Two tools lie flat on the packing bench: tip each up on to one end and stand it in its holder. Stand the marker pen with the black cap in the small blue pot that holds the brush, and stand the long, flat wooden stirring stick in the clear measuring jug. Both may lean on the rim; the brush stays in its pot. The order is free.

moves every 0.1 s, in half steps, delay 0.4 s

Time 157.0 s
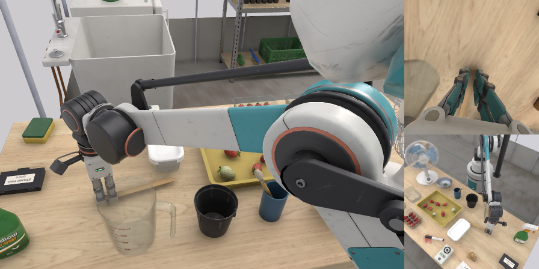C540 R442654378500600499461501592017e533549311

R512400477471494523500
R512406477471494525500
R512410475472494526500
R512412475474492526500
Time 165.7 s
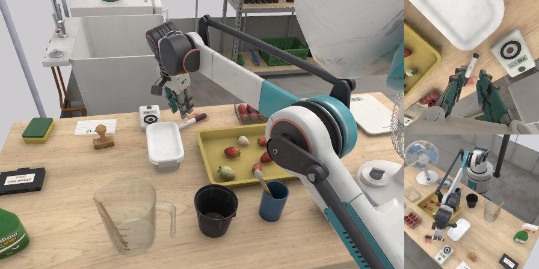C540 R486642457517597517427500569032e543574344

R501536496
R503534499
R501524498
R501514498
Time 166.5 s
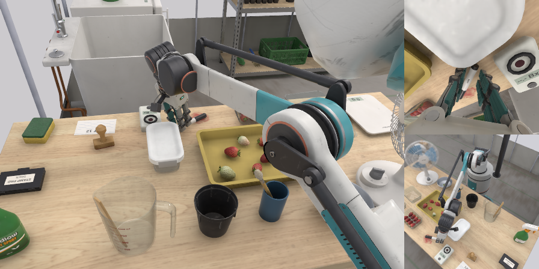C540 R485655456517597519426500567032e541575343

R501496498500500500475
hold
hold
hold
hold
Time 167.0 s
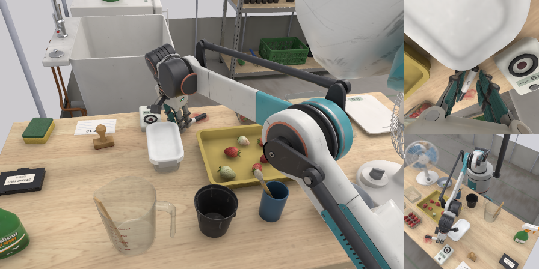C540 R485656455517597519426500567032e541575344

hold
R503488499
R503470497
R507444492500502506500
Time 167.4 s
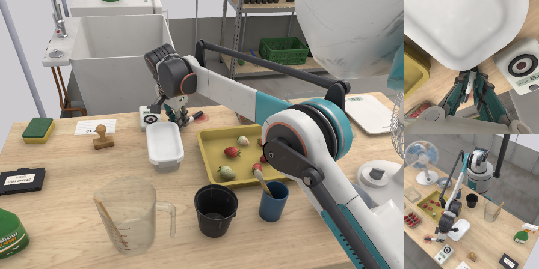C540 R485656455517597519426500567016e541576344

R513420484495508517500
R521408474492512525500
R529404464491514529500
R534410453489518532500
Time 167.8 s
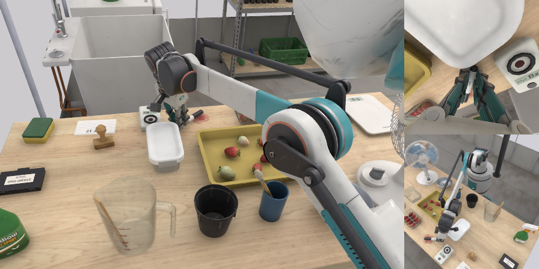C540 R485653455517597519426500567016e541575343

R538422448489518532500
R541432446490518530500
R545440443490520530500
R545448443490520530500
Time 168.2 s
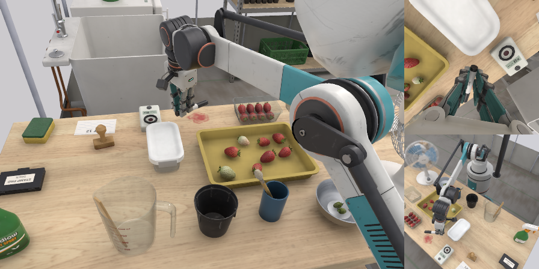C540 R489635450502599513433492573016e550559338

R545454443490520530500
R545460443490520530500
R545464441490520530500
R547466441490520530500
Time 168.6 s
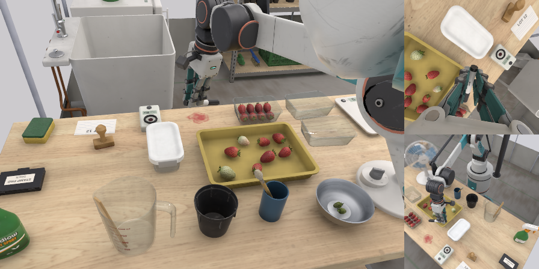C540 R497620438480598507447483583016e564540326

R547470441491520529500
R545474441492520529500
R545476441492522529500
R547478441492522529500
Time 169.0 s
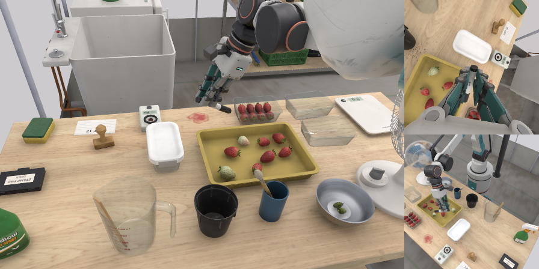C540 R507611425458591505466479592016e576528311

R547480441492522529500
R548482440493522527500
R548484440493522527500
R549488438493522527500
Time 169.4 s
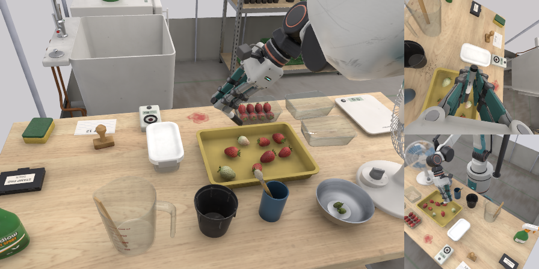C540 R517605412439579508487479597016e586521295

R551492439495522528500
R551494437495524528500
R552498435496524526500
R550504434498524527500
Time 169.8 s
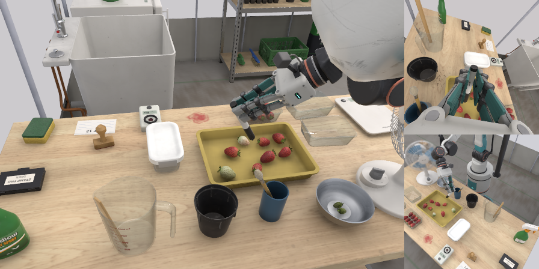C540 R527602399425564517508484598016e592517279

R550510436498524525500
R543518446498520521500
R530526463498514516500
R516524481498508510500
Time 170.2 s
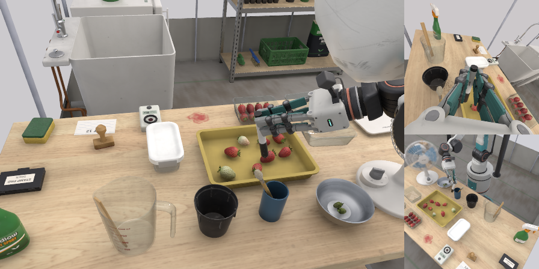C540 R538601385417548530529491595016e594516262

R507512492499504504500
R503502497
hold
hold
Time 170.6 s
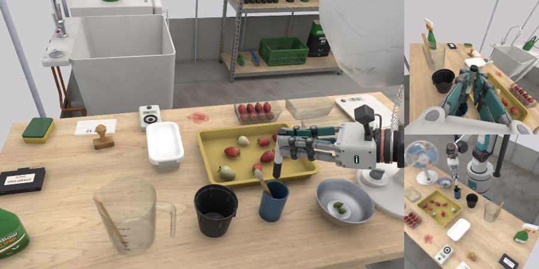C540 R548605373416534542545499589016e593517253

hold
hold
R501498498
R501500498
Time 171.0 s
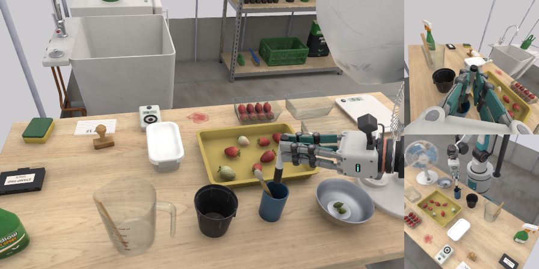C540 R548607373416533544546500589016e593516254

hold
R501498498
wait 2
R502512501
R501528503
R500536506
R500540506
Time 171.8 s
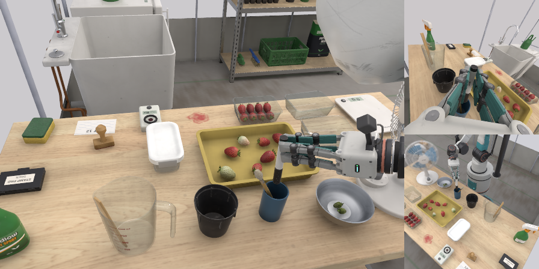C540 R548607373416533544546500589016e593516254

R503542503
R504542500
R503542497
R503542497
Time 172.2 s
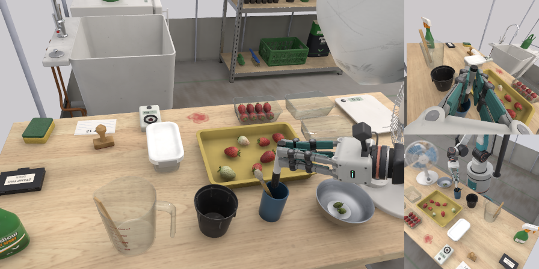C540 R548613374416532544546500589016e594516263

R503538497
R503534497
R503526497
R503518497
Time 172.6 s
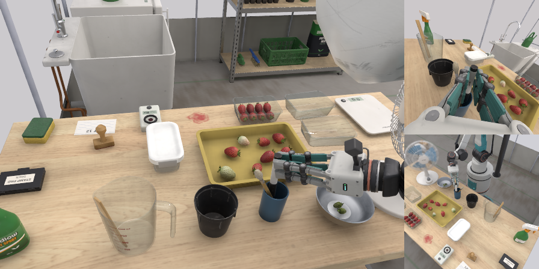C540 R548623374416532544546500589016e595517278

hold
hold
hold
R501498498500500500522
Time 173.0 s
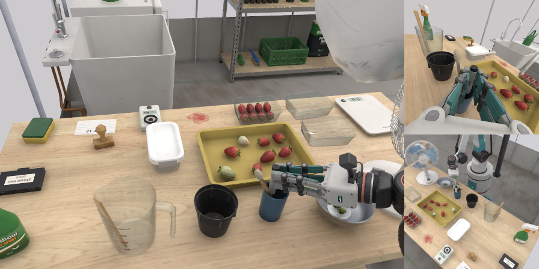C540 R549631374416532544546500589016e596519291

hold
hold
hold
hold
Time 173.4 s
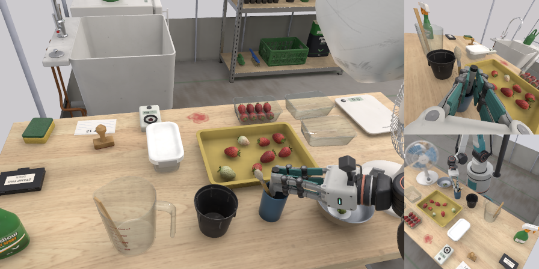C540 R549632374416533544546500589016e597520293

hold
R508492497
R516480492
R531464482
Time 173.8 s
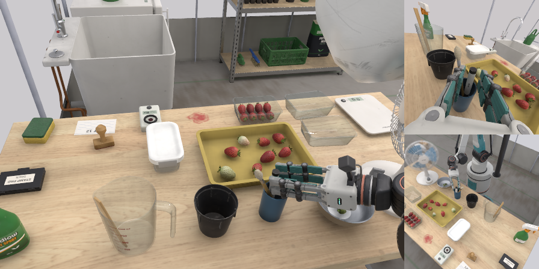C540 R549632374416533544546500589038e597520293

R548446472
R556438469
R556436469
R546446476
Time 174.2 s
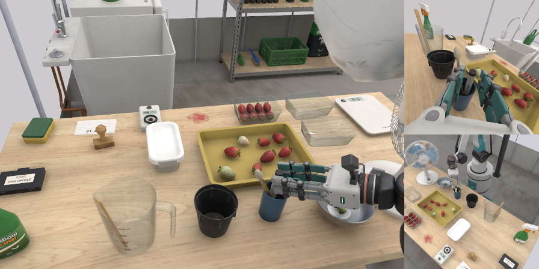C540 R551631373416533544546500589038e597519290

R530464484
R516480493
hold
R501496496
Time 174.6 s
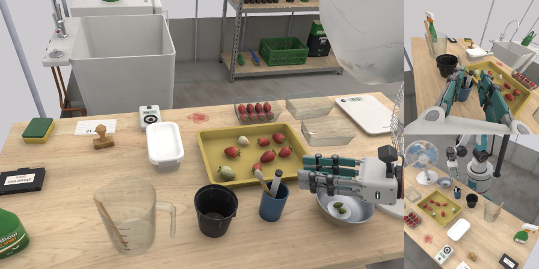C540 R562618367416533543546500589038e594516266

hold
hold
hold
hold
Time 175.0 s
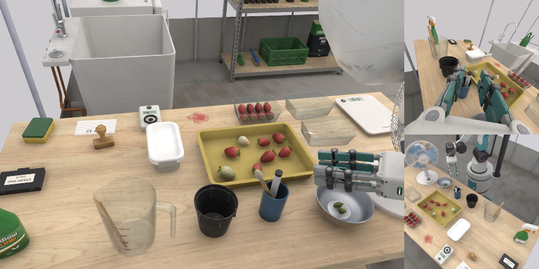C540 R566613365416533544546500589038e591516259

hold
R501498498
hold
hold
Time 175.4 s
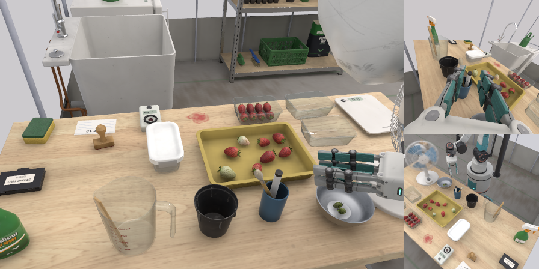C540 R566613365416533544546500589038e591516258

hold
hold
hold
hold
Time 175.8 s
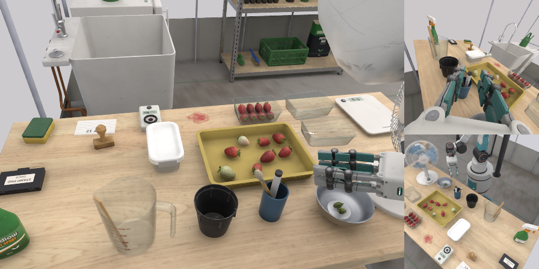C540 R566613365416533544546500589038e591516258

hold
hold
hold
hold
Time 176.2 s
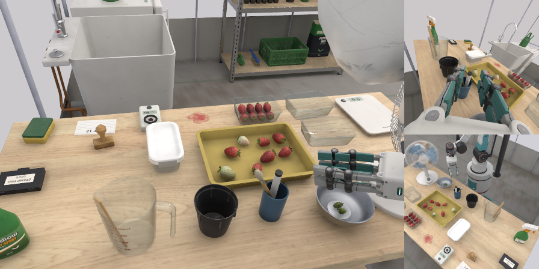C540 R566613365416533544546500589038e591516258

done
